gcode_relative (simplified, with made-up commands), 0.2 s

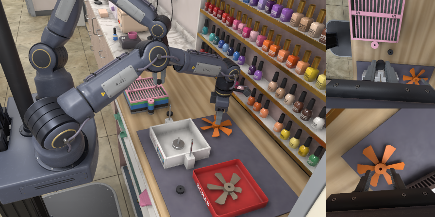R 663 -87 60, 0 0 -100, -50 -86 0, 46. L 458 73 181, 0 0 -100, 100 -1 0, 21. Base. Camera 141 -803 755, 29 74 -61, 94 -34 3

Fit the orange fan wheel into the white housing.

T1 G91 G1 X-0.2 Y0.4 Z-13.9
T2 G91 G1 X0.0 Y0.0 Z0.0 A0.0 B0.0 C0.0 S0.0
